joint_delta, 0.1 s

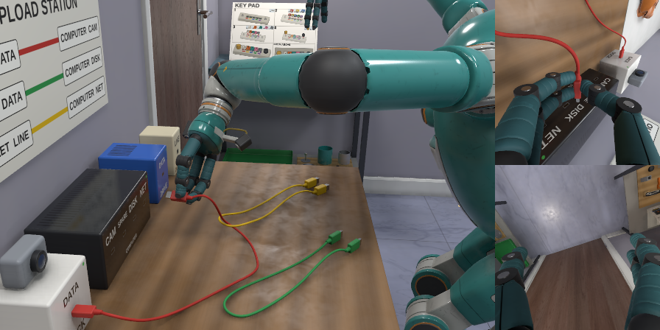R joints 155 83 -105 82 -64 103 119, 527 -341 299, 0 0 -100, 0 100 0, 126, tips 0 -75 146, 12 74 147, -12 74 147. L joints 102 86 -77 104 58 -109 -49, 519 501 101, 3 73 -68, -5 68 73, 3, tips 0 10 145, 12 -10 146, -12 -9 146. Torso joints 346. Base. Camera 116 1188 474, 36 -85 -38, -92 -39 1

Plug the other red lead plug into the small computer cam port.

R499500500501500499500500 L504459423433421441505497t500479488i500517492m500517492
